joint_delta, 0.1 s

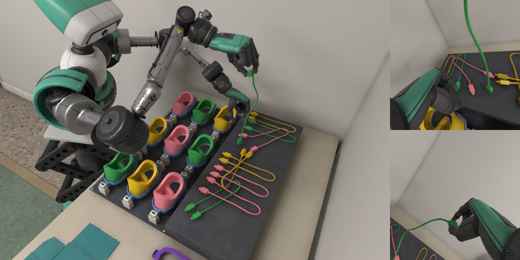R joints 117 46 -68 103 42 -97 63, 612 -224 359, 47 -18 -87, 80 -33 50, 3, tips 15 34 124, 16 60 125, 6 45 63, -10 43 56, -22 42 51. L joints 98 14 -86 79 54 -67 81, 639 -75 54, 2 -27 -96, -100 -9 0, 17, tips 15 -24 125, 15 -69 126, 6 -44 74, -10 -40 66, -21 -39 59. Torso joints 177. Base. Camera 437 -883 740, 2 74 -67, 100 -3 0

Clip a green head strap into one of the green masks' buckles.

R500500500500500500500497t501511497i502489496m500500500r500499500l501500500 Lt500500500i500500500m500500500r500500500l501501500 B500500500
